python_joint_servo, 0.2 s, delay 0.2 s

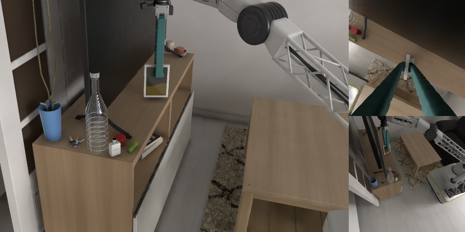R joints -55 63 27 1 91 -55, 709 955 148, 0 0 -100, 94 35 0, 13. Torso joints 228. Camera -869 548 840, 85 17 -49, 23 -97 6
arm.servo_j([-0.962, 1.094, 0.463, 0.013, 1.591, -0.966])
arm.gripper.move(0.013)
torso.move(0.228)

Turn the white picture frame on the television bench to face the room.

arm.servo_j([-0.963, 1.094, 0.461, 0.011, 1.594, -1.620])
arm.gripper.move(0.001)
